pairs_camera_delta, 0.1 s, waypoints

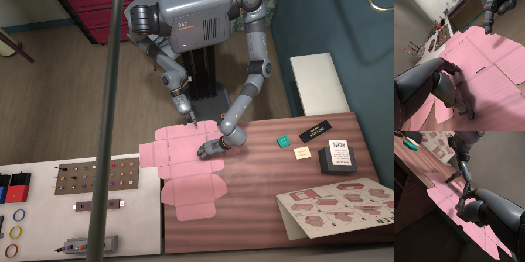R -38 -76 1117, 20 56 80, 32 74 -59, 0, tips 35 77 95, 30 110 120, 6 40 65, -13 38 60. L 74 98 1072, 6 36 93, 98 -19 1, 96, tips 17 14 121, 29 -106 123, 6 -108 124, -18 -107 121. Base. Camera 1858, -10 -34 -94

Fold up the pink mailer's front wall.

R: position x=-2 y=+0 z=+6 rotation rx=+0.2 ry=+0.0 rz=+0.0 thumb thumb_x=+0 thumb_y=+0 thumb_z=+0 index index_x=+0 index_y=+1 index_z=+0 middle middle_x=+0 middle_y=+0 middle_z=+0 ring ring_x=+0 ring_y=+0 ring_z=+0 | L: position x=+6 y=+2 z=+19 rotation rx=+1.7 ry=+0.5 rz=-1.3 grip=-7 thumb thumb_x=+6 thumb_y=-9 thumb_z=+3 middle middle_x=+0 middle_y=+11 middle_z=+3 | base forward=+0 left=+0 turn_left=+0.0
